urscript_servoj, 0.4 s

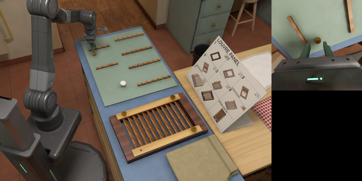R joints -1 39 82 0 59 75, 575 -61 945, 0 0 -100, -96 -27 0, 42. Torso joints 451. Base. Camera -555 -634 2001, 62 16 -76, 26 -97 0
servoj([-0.0089, 0.6778, 1.4370, -0.0043, 1.0274, 1.3045])
rq_move(158)
set_torso([0.451])
set_base([0.000, 0.000, 0.0000])

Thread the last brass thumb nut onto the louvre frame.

servoj([-0.0058, 0.6764, 1.4384, -0.0042, 1.0275, 1.3019])
set_base([0.000, 0.000, -0.0003])
